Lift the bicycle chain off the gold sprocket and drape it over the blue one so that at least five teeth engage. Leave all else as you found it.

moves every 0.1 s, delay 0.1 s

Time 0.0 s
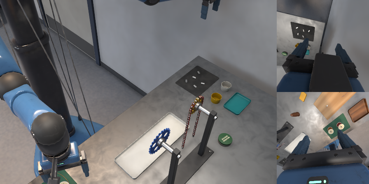C547 R450692341501600498404501472094e403659400 L592690560502600500569499572094e516654543

hold
L499500496501503496500
L499502490503508489500
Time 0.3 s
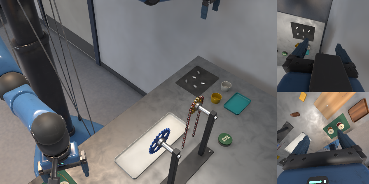C547 R450692341501600498404501472094e403659400 L592690560503600500569498572094e516654543

L496504480504515483500
L492505470506522480497
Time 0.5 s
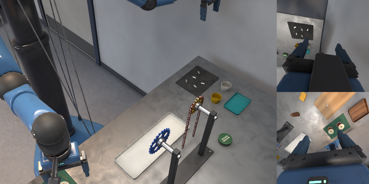C547 R451692341501600498404501472094e403659400 L591691557513599502574489566094e512659541

L488505462508528480500
L486506458510530482488
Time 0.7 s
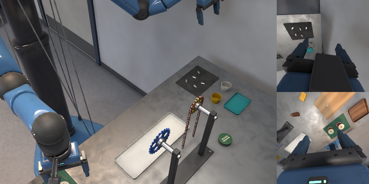C547 R451692341501600498404501472094e403659400 L589692550529596503582473550094e504670537

L486507456510531484500
L485507455511531486492
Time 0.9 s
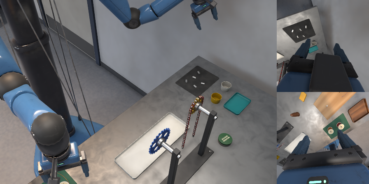C547 R450692340501600498404501472094e403659400 L586693540543590502587459527082e495678532

R500499501 L485507455511531487500
L484508455511530488492
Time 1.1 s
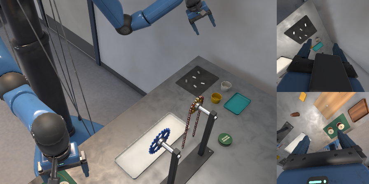C547 R450692341501600498404501472094e403659400 L583695530552585498585448502074e486684528

L484507455512529489500
L483507454513529489491
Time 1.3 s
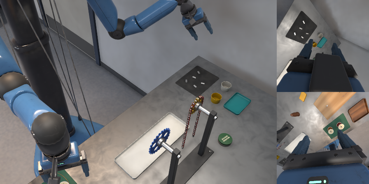C547 R450692341501600498404501472094e403659401 L579697520559581493578441478066e477688525

L483507454513529489500
L483507454513529489492
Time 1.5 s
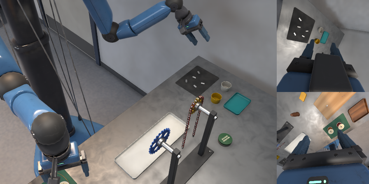C547 R450692341501600498404501472094e403659401 L575698510563576488565439456057e470691523

L483507454513529488500
L482508455512528488491
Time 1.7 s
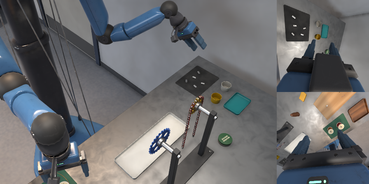C547 R450692341501600498404501472094e403659401 L571700499566572481548439437049e464693522

L482507455512527488500
L482507454513527488492
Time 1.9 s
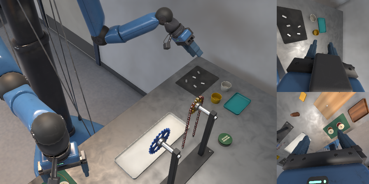C547 R450692341501600498404501472094e403659401 L567701489568568473527443423040e458694521

L482507454513526487500
L482507454513526486491
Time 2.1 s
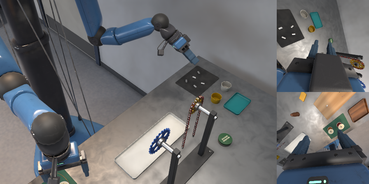C547 R450692341501600498404501472094e403659401 L563703479568565466505450414032e454695521

L481507454512526486500
L481507455512525486500
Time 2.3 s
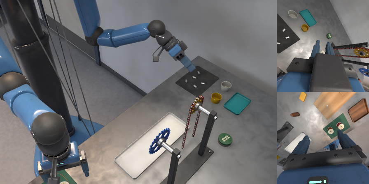C547 R450692341501600498404501472094e403659401 L559704468568561459482459410023e450695521

L481508455512524485500
L481507454511524484500
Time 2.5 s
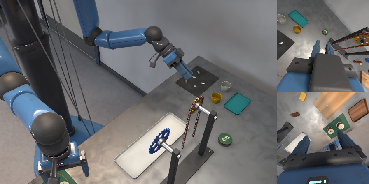C547 R450692341501600498404501472094e403659401 L555706458566558452462471412023e448695521

L482506458510522485500
L484506464508518486500
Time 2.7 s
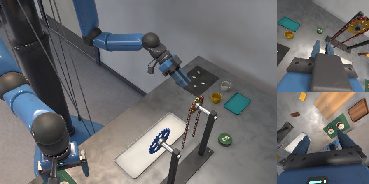C547 R450692341501600498404501472094e403659401 L551708448564554445444484419023e447696521

L488504473506513489500
L492503483504509494500
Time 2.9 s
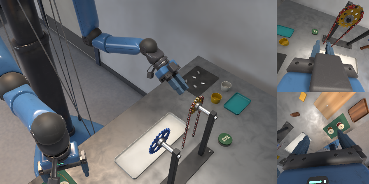C547 R450692341501600498404501472094e403659401 L547709441562551440433495426023e447696521

L497501492502505497500
L499500498
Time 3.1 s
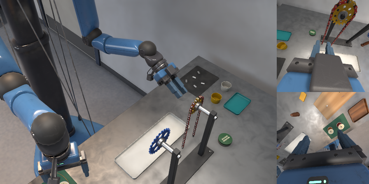C547 R450692341501600498404501472094e403659401 L546710438560550438429500430023e447696520

hold
L500499500
hold
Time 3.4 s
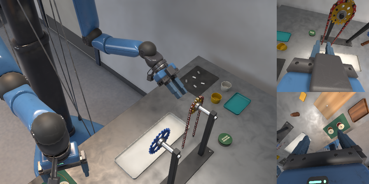C547 R450692341501600498404501472094e403659401 L546710437560550438428500430023e447696520

L503504495
L508512486
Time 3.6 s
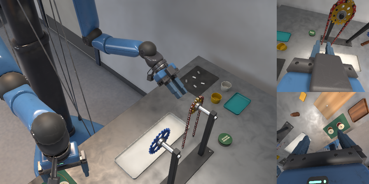C547 R450692341501600498404501472094e403659401 L546710437560550438428500430023e447695520

L515519478500499500500
L520525473
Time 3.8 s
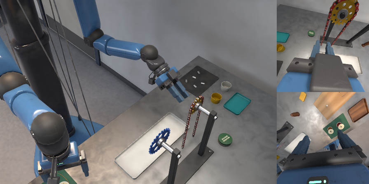C547 R450691341501600498404501472094e403659401 L549713433560550438428500430023e450695518

L522527473500499500500
L522526475
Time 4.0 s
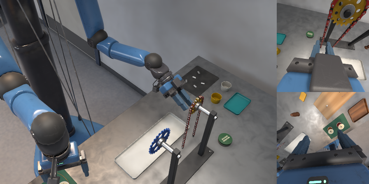C547 R450691341501600498404501472094e403659401 L553719427561550439429500430023e454694514

L519521480
L514515485
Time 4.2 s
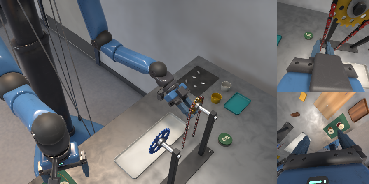C547 R451692341501600498404501472094e403659401 L558725421561550439429500429023e460693510

L509510491
L505505495
